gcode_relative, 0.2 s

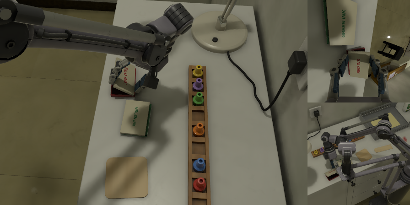R 263 405 40, -48 -3 -88, -87 -4 48, 59. Camera 354 -64 669, -2 55 -84, 100 7 2

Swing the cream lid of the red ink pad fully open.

G91 G1 X2.8 Y0.0 Z3.3 A-0.4 B4.5 C0.0 S53.8
